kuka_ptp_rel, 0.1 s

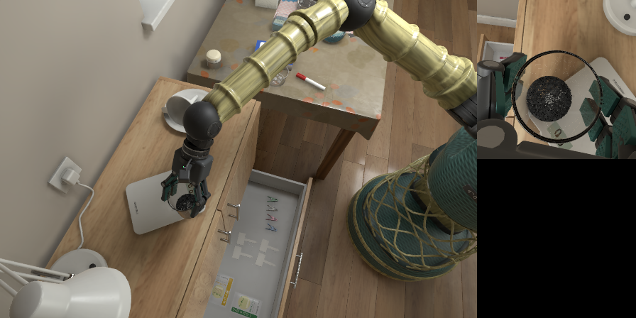R joints 129 38 41 72 -42 -47 -22, 993 -337 819, 48 33 -81, 55 -83 -1, 77. Torso joints 379. Camera 974 -56 1518, -21 -41 -89, -89 46 0

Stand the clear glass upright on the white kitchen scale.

PTP_REL {A1 -1.92, A2 -0.71, A3 0.75, A4 -4.29, A5 1.07, A6 -1.39, A7 -1.90}
GRIP(67.1)
SET_torso({t1 -0.8})
